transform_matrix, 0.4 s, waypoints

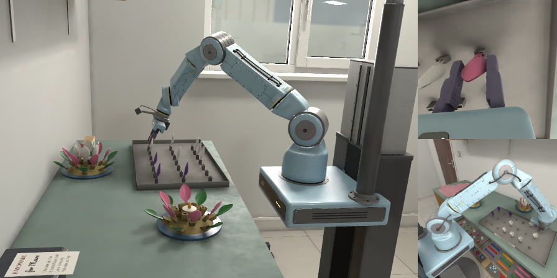R 566 -390 54, 40 1 -92, 7 -100 2, 30. Base. Camera 579 1236 508, -15 -95 -27, -99 14 4
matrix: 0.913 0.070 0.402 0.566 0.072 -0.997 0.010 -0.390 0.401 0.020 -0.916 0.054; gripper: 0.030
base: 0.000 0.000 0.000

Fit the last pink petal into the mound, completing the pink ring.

matrix: 0.932 0.071 0.355 0.568 0.074 -0.997 0.006 -0.389 0.354 0.021 -0.935 0.080; gripper: 0.020
base: 0.000 0.001 0.000
